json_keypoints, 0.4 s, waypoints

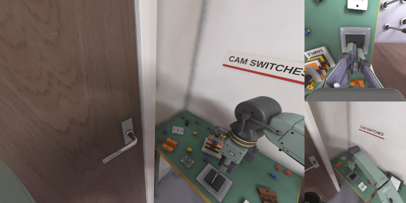R 569 -35 115, 0 0 -100, -95 30 0, 5. Base. Camera 231 48 547, 70 46 -55, 54 -84 0
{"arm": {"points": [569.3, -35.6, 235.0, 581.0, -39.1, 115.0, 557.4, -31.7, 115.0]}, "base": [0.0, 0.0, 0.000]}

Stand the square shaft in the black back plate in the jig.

{"arm": {"points": [569.4, -35.8, 227.5, 578.8, -38.5, 107.5, 559.7, -32.6, 107.6]}, "base": [-0.1, -0.1, 0.000]}
